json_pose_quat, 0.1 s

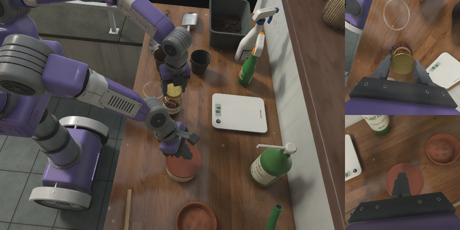R 668 -206 120, 50 -12 -86, -24 -97 0, 0. L 602 36 138, 1 0 -100, 92 38 1, 59. Camera 608 -512 862, 0 52 -85, 99 9 5
{"right": {"position": [0.668, -0.206, 0.120], "rotation": [0.031, 0.957, -0.117, 0.265], "gripper": 0.000}, "left": {"position": [0.602, 0.036, 0.138], "rotation": [0.003, 0.557, 0.831, 0.003], "gripper": 0.059}}

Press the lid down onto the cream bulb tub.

{"right": {"position": [0.667, -0.205, 0.110]}, "left": {"gripper": 0.050}}
